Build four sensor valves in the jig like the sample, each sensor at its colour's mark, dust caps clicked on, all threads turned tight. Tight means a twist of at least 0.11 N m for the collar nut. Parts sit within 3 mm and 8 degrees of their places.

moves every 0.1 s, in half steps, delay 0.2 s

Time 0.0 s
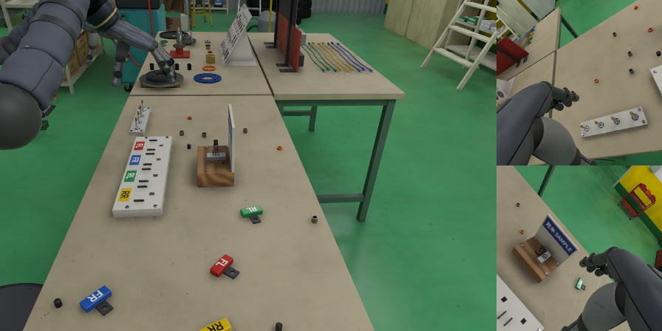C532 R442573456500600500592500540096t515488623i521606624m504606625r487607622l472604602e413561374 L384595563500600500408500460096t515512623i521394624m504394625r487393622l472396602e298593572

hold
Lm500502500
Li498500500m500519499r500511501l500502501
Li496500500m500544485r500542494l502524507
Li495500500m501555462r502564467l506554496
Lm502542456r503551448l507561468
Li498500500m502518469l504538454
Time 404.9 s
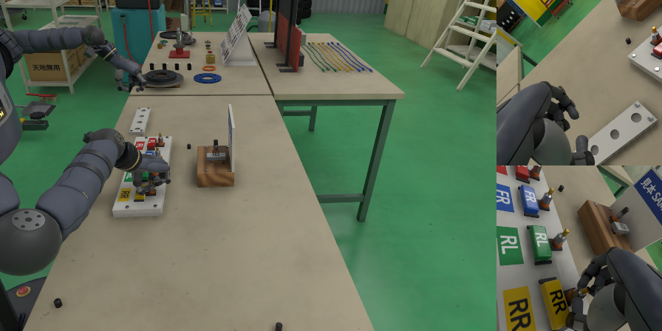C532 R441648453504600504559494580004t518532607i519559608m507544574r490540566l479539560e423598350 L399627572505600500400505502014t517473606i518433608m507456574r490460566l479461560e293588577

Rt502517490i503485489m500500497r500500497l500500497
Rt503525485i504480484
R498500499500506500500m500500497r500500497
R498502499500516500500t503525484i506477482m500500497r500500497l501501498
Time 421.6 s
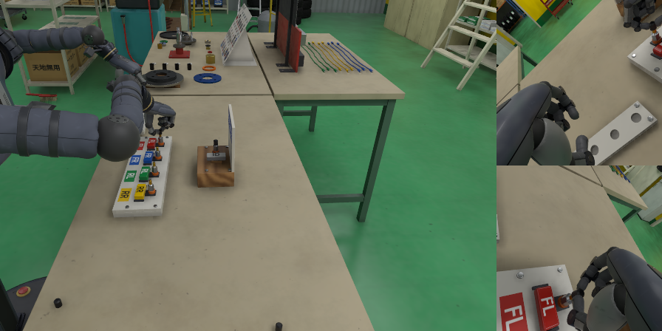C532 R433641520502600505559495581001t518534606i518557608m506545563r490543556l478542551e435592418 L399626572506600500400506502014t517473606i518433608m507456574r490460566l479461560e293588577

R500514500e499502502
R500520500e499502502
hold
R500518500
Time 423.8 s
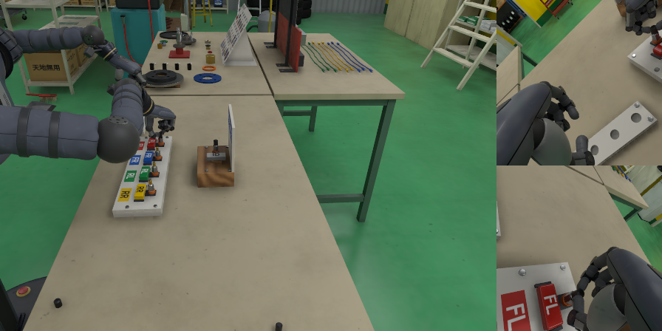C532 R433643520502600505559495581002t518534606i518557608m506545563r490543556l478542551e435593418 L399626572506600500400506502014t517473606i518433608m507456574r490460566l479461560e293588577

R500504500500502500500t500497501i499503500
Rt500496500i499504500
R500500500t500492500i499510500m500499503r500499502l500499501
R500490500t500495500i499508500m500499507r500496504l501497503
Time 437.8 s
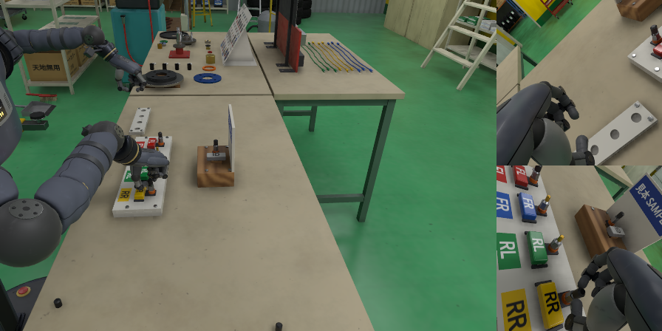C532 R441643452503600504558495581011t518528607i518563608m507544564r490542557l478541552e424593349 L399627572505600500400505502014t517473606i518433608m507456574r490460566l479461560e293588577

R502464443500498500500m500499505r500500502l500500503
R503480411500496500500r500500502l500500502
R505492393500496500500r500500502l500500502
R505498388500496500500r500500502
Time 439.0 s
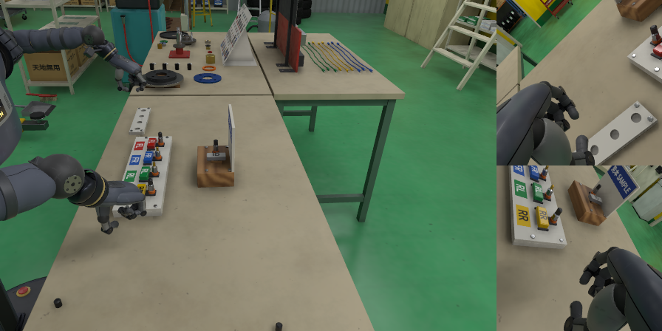C532 R436634397503600505550494586014t517527607i517568608m507543575r490540566l478539559e370570314 L399626572505600500400505502014t517473606i518433608m507456574r490460566l479461560e293588577

R439516411499494502500
R442530415499494502500
R451546428499494502500
R461554441
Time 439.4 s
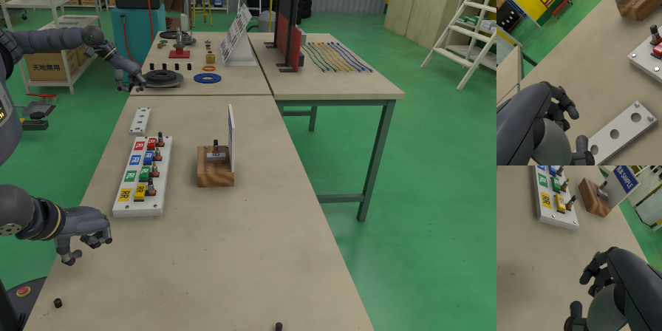C532 R425636380503600505547494588014t517527607i517568608m507543575r490540566l478539559e352566313 L398626572505600500400505502014t517473606i518433608m507456574r490460566l479461560e293589577

R475548461
R486534477500498500500
R494518491
hold
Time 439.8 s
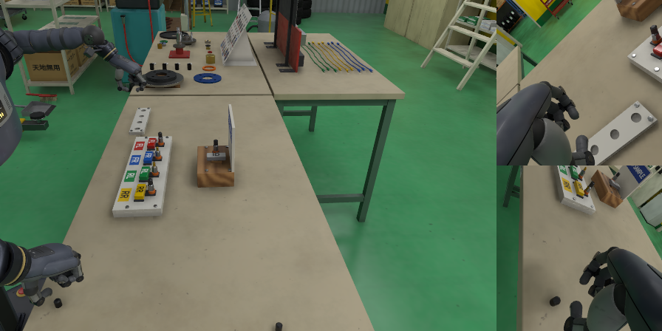C532 R416647367502600505545494589014t517527607i517568608m507543575r490540566l478539559e341566315 L399626572505600500400505502014t517473606i518433608m507456574r490460566l479461560e293589577

R500500500
hold
R500502500
R496514507
R493526512
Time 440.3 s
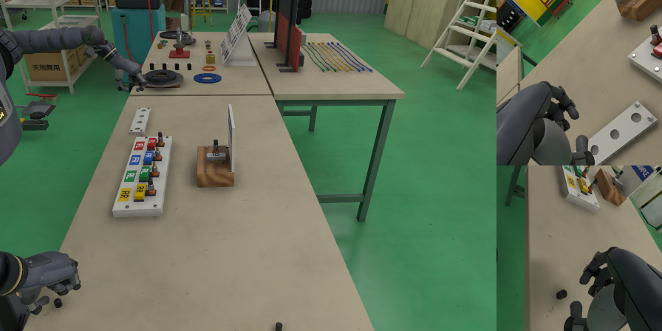C532 R415648366503600505544494589014t517527607i517568608m507543575r490540566l478539559e341566315 L399626572505600500400505502014t517473606i518433608m507456574r490460566l479461560e293589577

R494530510
R497528505497500501500
R498524503e509510496
R499520502e507510497
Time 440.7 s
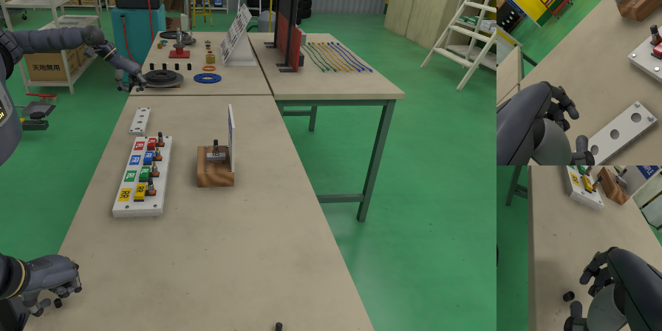C532 R414653368502600505544494589014t517527607i517568608m507543575r490540566l478539559e343566315 L399627572505600500400505502014t517473606i518433608m507456574r490460566l479461560e293589577

R500512500
hold
hold
hold
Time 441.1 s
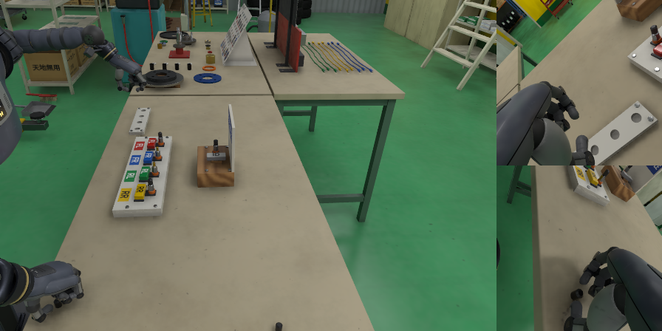C532 R414657368502600504544495589014t517527607i517568608m507543575r490540566l478539559e345568314 L399626572506600500400506502014t517473606i518433608m507456574r490460566l479461560e293588577

Rt500505500i500495500
hold
Ri500494500
Ri501494500
Ri501494500
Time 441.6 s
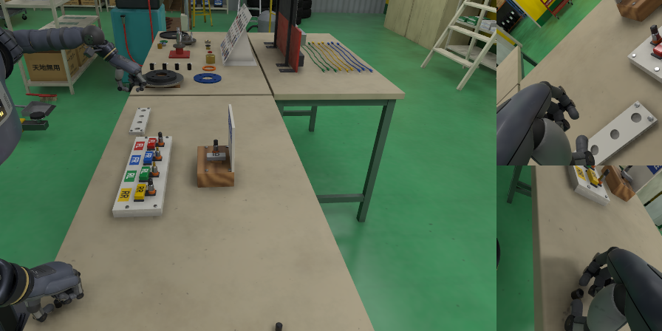C532 R414657368502600504544495589009t517530607i517564608m507543575r490540566l478539559e345568314 L399626572505600500400505502014t517473606i518433608m507456574r490460566l479461560e293588577

Rt500501500i501494500
Rt500503500i500494500
Rt500502499i500497498
Rt501508495i502492494m500500497r500501498l501500498
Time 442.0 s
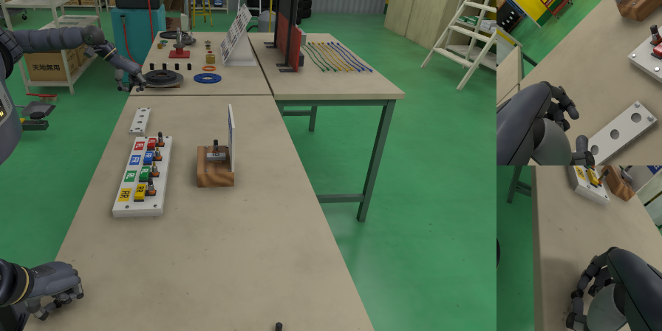C532 R414657368502600504544495589004t517532607i519558609m507543575r490540566l478539559e345568314 L399626572505600500400505502014t517473606i518433608m507456574r490460566l479461560e293588577

Rt502514491i503487490r500500497
R500496500t502516491i503486490m500500497l501500497
R500490500t502516491i503484490m500500497r500500497
R502478501m500500497r500500497l500500498
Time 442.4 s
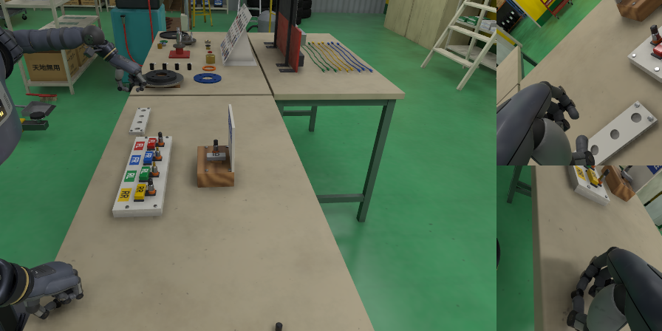C532 R414657368502600504544495589001t517534606i519556608m507543572r490540564l479539558e345568314 L399626572505600500400505502014t517473606i518433608m507456574r490460566l479461560e293588577

R501466503m500500497l500500498
R504448509t503516491m500500497r500500497l500500498
R511430521
R522424541m500500497r500501497l500501498
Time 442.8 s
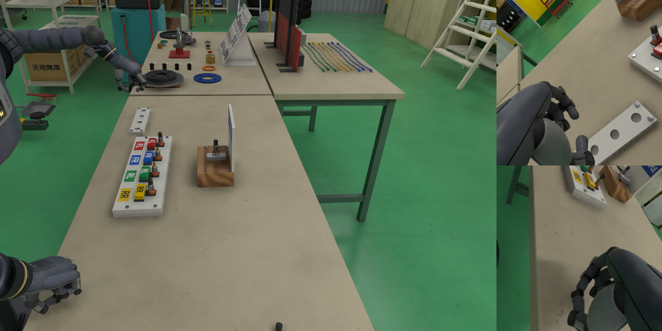C532 R414652368502600504544495589001t517534606i519556608m507543569r490540561l479540555e343566314 L399626572505600500400505502014t517473606i518433608m507456574r490460566l479461560e293588577

R536432564
R546450582m500500497l500501498
R551472592m500501498r500501499
R552488600
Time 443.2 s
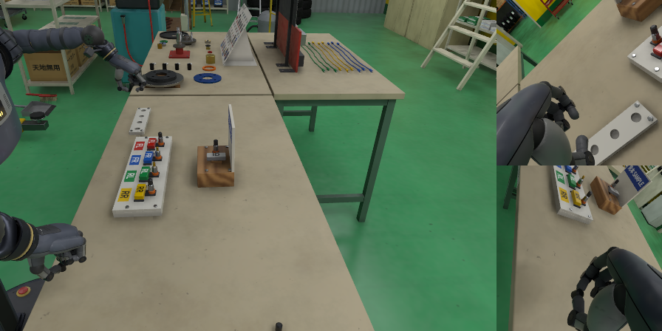C532 R419638377502600504544495589001t517534606i519556608m507543565r490541558l479540553e345564314 L398626572506600500400506502014t517473606i518433608m507456574r490460566l479461560e293588577

R551496601
R548498602m500501499r499501499l500501499
R544498604
R537500607501500498500
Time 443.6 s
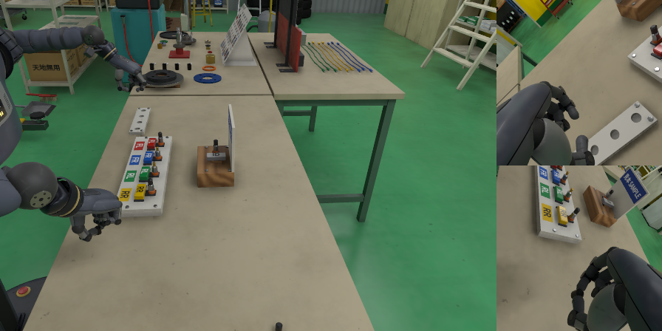C532 R430634397502600504544496590001t517534606i519556608m507544563r490541557l478541552e370570314 L399626572505600501400505502014t517473606i518433608m507456574r490460566l479461560e293588577

R532500609
R524500611e612534562
R515500610e607526575
R507500612
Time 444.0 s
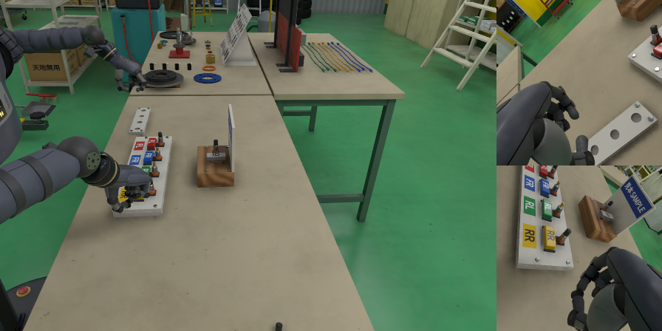C532 R438634420502600504544495590002t517534606i519556608m507545563r490542556l478542551e397580322 L399626572505600501400505502014t517473606i518433608m507456574r490460566l479461560e293588577

R501500613
R497500613
R495502612
R495506607
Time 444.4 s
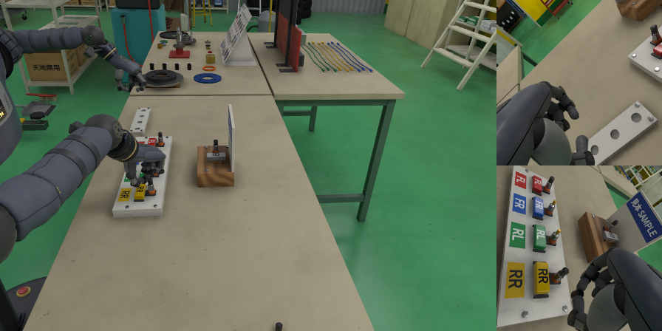C532 R440634444502600504544495590002t517534606i519556608m507545563r490542556l478542551e418586340 L399626572505600501400505502014t517473606i518433608m507456574r490460566l479461560e293588577

R496510598e548516595
R495512577
R495512553
R498508529
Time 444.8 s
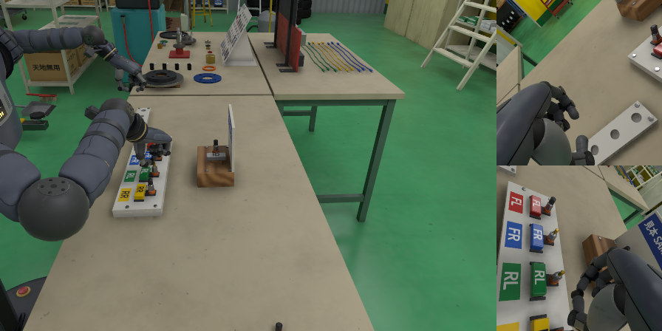C532 R440635467502600504544495590002t517534606i519556608m507545563r490542556l478542551e432591362 L399627572505600501400505502014t517473606i518433608m507456574r490460566l479461560e293588577

hold
R500500500
hold
R500500500
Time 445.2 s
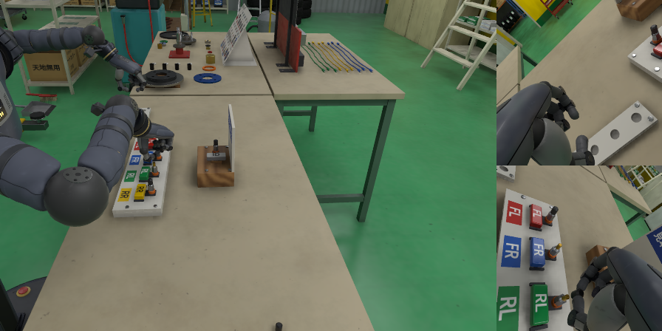C532 R439637475502600504544495590002t517534606i519556608m507545563r490542556l478542551e435593370 L399627572505600500400505502014t517473606i518433608m507456574r490460566l479461560e293588577

R497504501
R493508503
R492512502
R495512501
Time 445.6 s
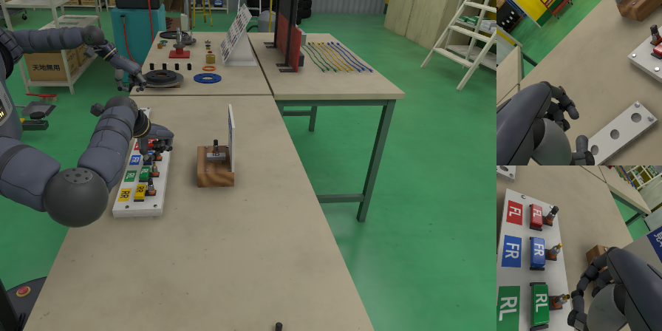C532 R439637475502600504544495590002t517534606i519556608m507545563r490542556l478542551e434593370 L399627572505600500400505502014t517473606i518433608m507456574r490460566l479461560e293588577

R500510500
R500508500
R500510500
R498512499
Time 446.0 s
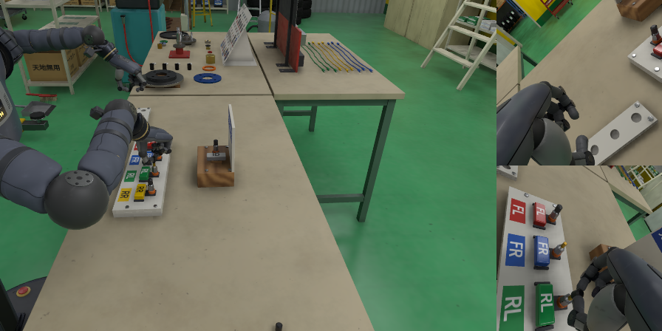C532 R438640475502600504544495590002t517534606i519556608m507545563r490542556l478542551e434595371 L399627572505600500400505502014t517473606i518433608m507456574r490460566l479461560e293588577

R498516499
R500516500
R500516500
R498516499
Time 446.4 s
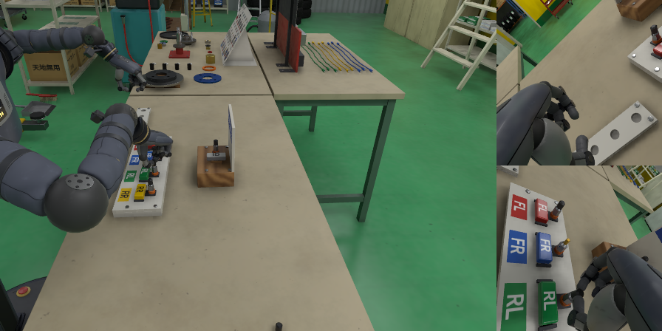C532 R438643475502600504544495590002t517534606i519556608m507545563r490542556l478542551e434596370 L399627572505600500400505502014t517473606i518433608m507456574r490460566l479461560e293588577

R498518499
hold
R497514501497498501500
hold
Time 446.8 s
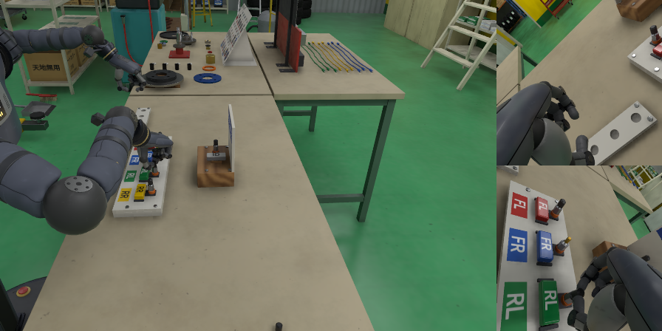C532 R438644475503600505544494590002t517534606i519556608m507545563r490542556l478542551e433597370 L399626572506600501400506502014t517473606i518433608m507456574r490460566l479461560e293588577

R497512501499500502500
hold
hold
R498506499
R498498499
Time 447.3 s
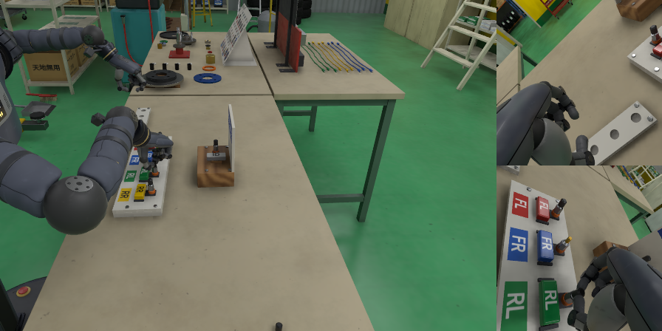C532 R438644475503600505544494590001t517535605i519556607m507545563r490542556l478542551e433597370 L399626571506600500400506502014t517473606i518433608m507456574r490460566l479461560e293588577

R497494501
R499492502
hold
R500496500
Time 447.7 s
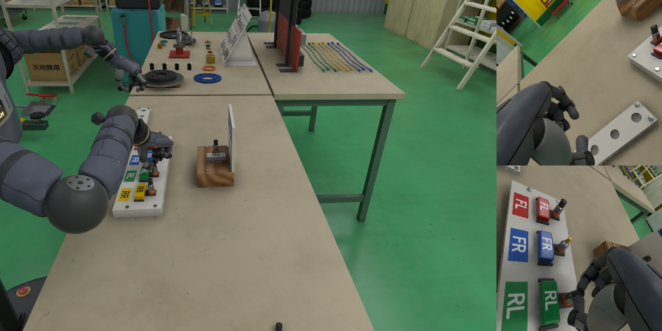C532 R438643475502600504544495590001t517535606i519556608m507545563r490542556l478542551e434597370 L399627572505600500400505502014t517473606i518433608m507456574r490460566l479461560e293588577

hold
hold
R501502498
R501506498
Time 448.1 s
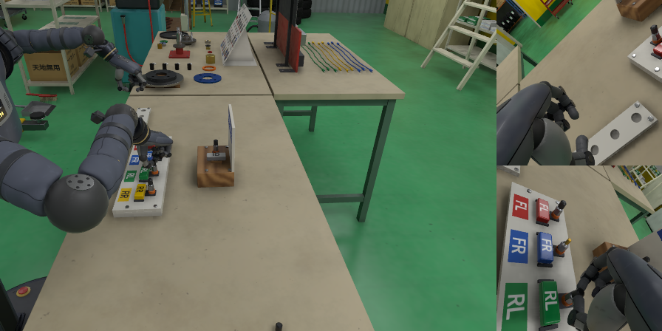C532 R438643475502600504544495590001t517534606i519556608m507545563r490542556l478542551e434597371 L399626572505600500400505502014t517473606i518433608m507456574r490460566l479461560e293588577

R500508500
R500506500
hold
hold
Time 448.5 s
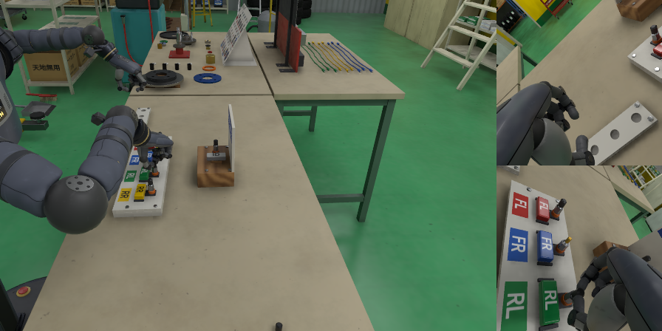C532 R438643475502600504544495590001t517534606i519556608m507545563r490542556l478542551e433597370 L399626572505600500400505502014t517473606i518433608m507456574r490460566l479461560e293588577

Rt502508496i502491495
R497504501500498500500t501500500i500499500
R497504501500500500500t500498500i500501500
Rt500497500i499503500
Rt500495501i500504500
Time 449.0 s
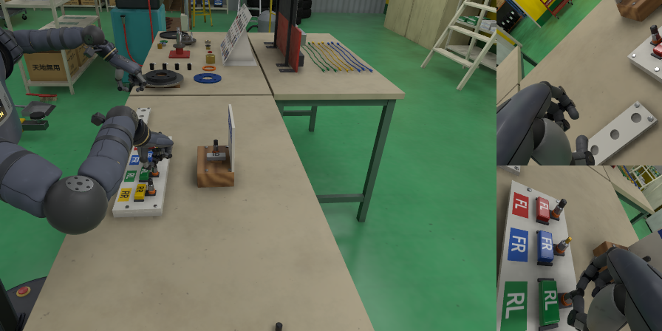C532 R438643475503600505543495590002t517534606i519557608m507545563r490542556l478542551e433597370 L399626572505600500400505502014t517473606i518433608m507456574r490460566l479461560e293588577

R500500500t500492500i499510499m500499503r500499502l500499501
R501490498t500494501m500499506r501497503l501497503
R502480497503500499500t500498500r500499506l500499504
R505466491m500500506r500499504l501499503
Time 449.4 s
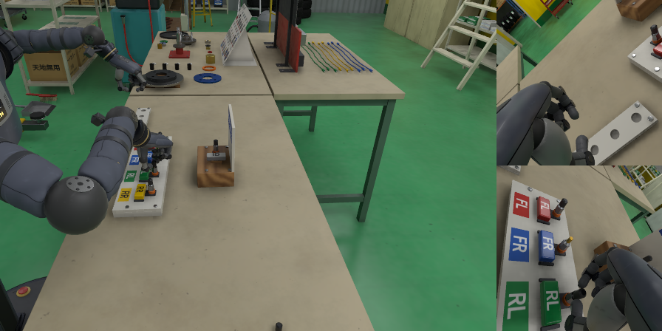C532 R438644475502600504544495590012t517527606i518564608m507544564r490541557l478541551e433597370 L399627572505600500400505502014t517473606i518433608m507456574r490460566l479461560e293588577

R514456481500502500500m499500506r500500503l500501504
R534462453500506500500i500499500r500500502l501499504e491464453
R550480425500510500500r500500502l501499504
R560494410500512500500m500500501r500500502
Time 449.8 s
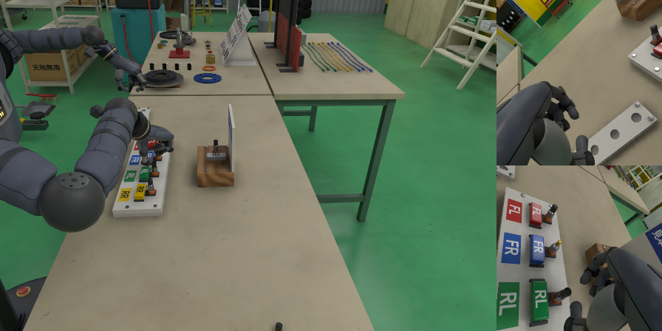C532 R442636470503600505545494589014t517526607i517568607m506544573r490540562l478540557e433592365 L399627572506600500400506502014t517473606i518433608m507456574r490460566l479461560e293588577

R562498407500512500500r500500502
R564500408500514500500r500500502
R564500410500516500500
R563502409500516500500
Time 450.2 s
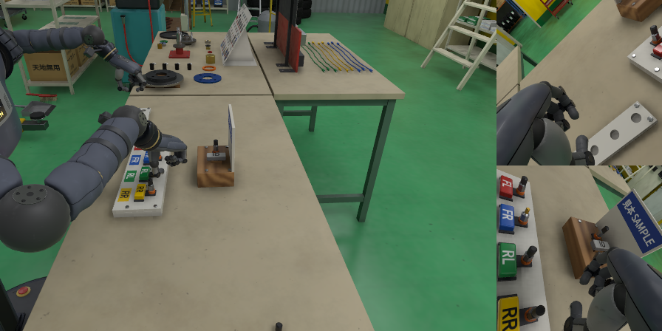C532 R455635451503600505554494584014t517527607i517567607m506544574r490540565l479539559e425588349 L399626572506600500400506502014t517473606i518433608m507456574r490460566l479461560e293588577

R564500408500516500500e462480451
R564500408500518500500e465478458
R563500409500518500500
R563500409500518500500
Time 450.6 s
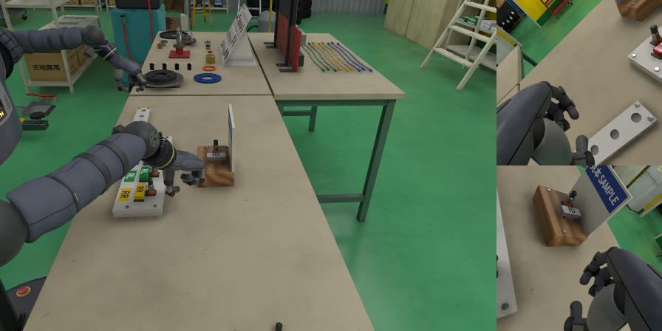C532 R467635434504600505562493578014t517527607i517567607m506544574r490540566l479539559e418586340 L399627572505600500400505502014t517473606i518433608m507456574r490460566l479461560e293588577

R563500409500520500500
R563500409500520500500
R563500409500518500500
R564500408498518499500
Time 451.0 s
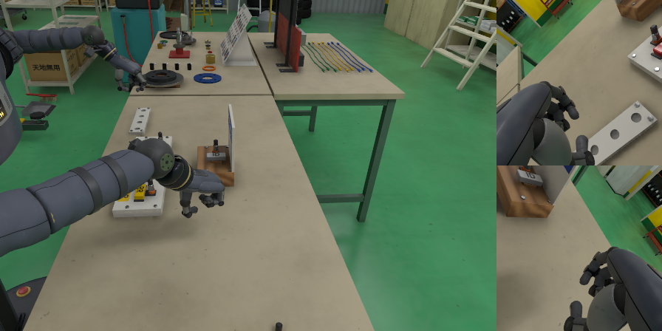C532 R482635412504600505574494567014t517527607i517567607m506544574r490540566l479539559e410583332 L399626572506600500400506502014t517473606i518433608m507456574r490460566l479461560e293588577

R563502409498518499500
R563504409500518500500
R561508408500518500500e502498501
R561514408498518499500e509496505
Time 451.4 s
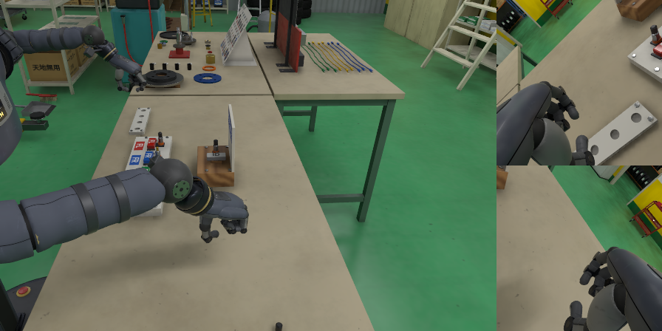C532 R493635394505600504581494558014t517527607i517567607m506544574r490540566l479539559e408583330 L399626572506600500400506502014t517473606i518433608m507456574r490460566l479461560e293588577

R561520411498516499500
R560526413500514500500
R558534416500512500500
R555536421498512499500
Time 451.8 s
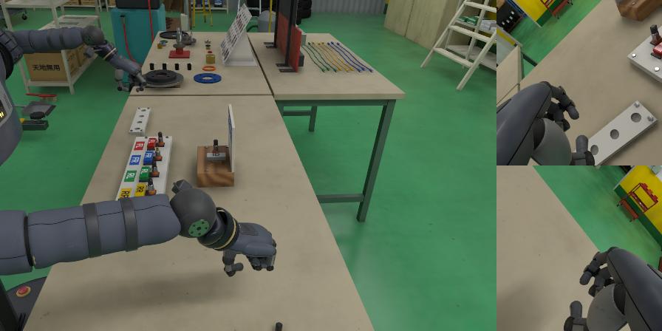C532 R508639373505600503588494547014t517527607i517567607m506544574r490540566l479539559e411584332 L399627572506600500400506502014t517473606i518433608m507456574r490460566l479461560e293588577

R546538432498510499500
R534530453
R520522470498504499500
R511508486
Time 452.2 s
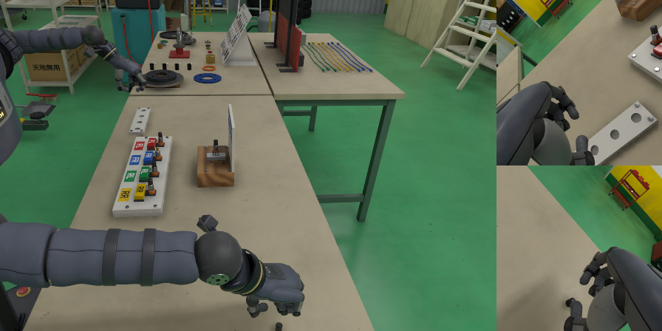C532 R517646359505600503591494541014t517527607i517567607m506544574r490540566l479539559e415587337 L399626572506600500400505502014t517473606i518433608m507456574r490460566l479461560e293588577

R503502495
R500500500500500500500
hold
hold
R501514505
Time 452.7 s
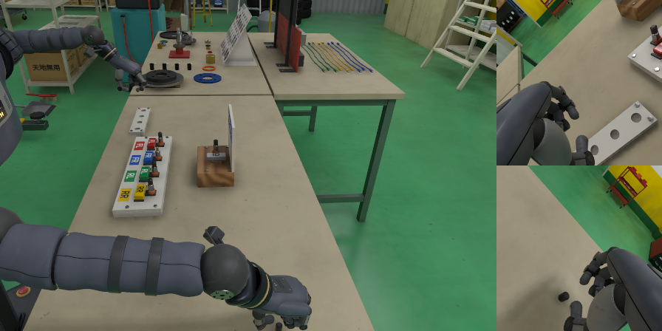C532 R519648356505600502591494540014t517527607i517567607m506544574r490540566l479539559e418589340 L399626572506600500400506502014t517473606i518433608m507456574r490460566l479461560e293588577

R502526508
R503532507
R503528502
R501524503
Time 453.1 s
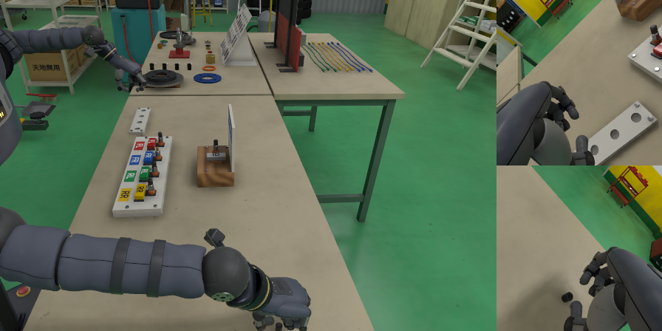C532 R519651357505600503591494540014t517527607i517567607m506544574r490540566l479539559e418591341 L399626572506600500400505502014t517473606i518433608m507456574r490460566l479461560e293588577

R500520500
R500512500
hold
hold
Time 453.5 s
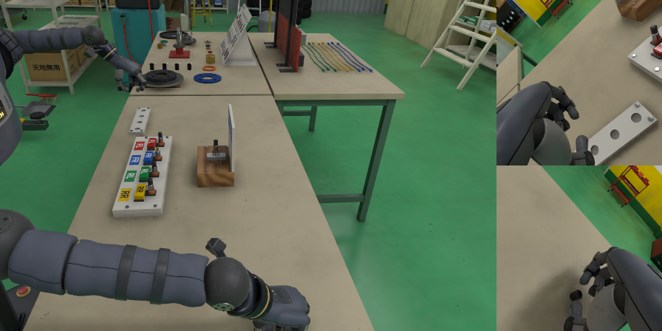C532 R520656358505600503591494540014t517527607i517567607m506544574r490540566l479539559e419593343 L399626572505600500400505502014t517473606i518433608m507456574r490460566l479461560e293588577

hold
Rt500504500i500496501
Rt500505500
Ri500495500
Ri501494500
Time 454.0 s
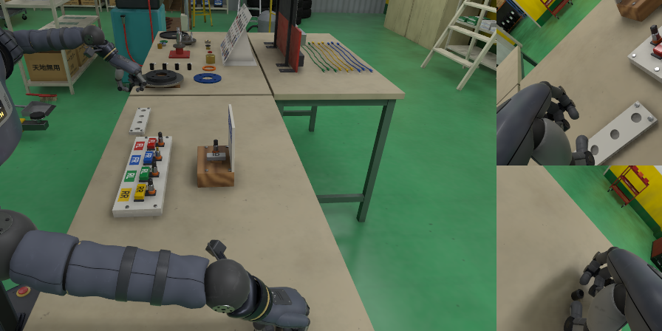C532 R520657358505600503591494540013t517527607i517566608m506544574r490540566l479539559e419594343 L399626572505600500400505502014t517473606i518433608m507456574r490460566l479461560e293588577

Rt500502500i501494500
Ri501494500
Rt500502500i500494500
Rt500500499i500499499
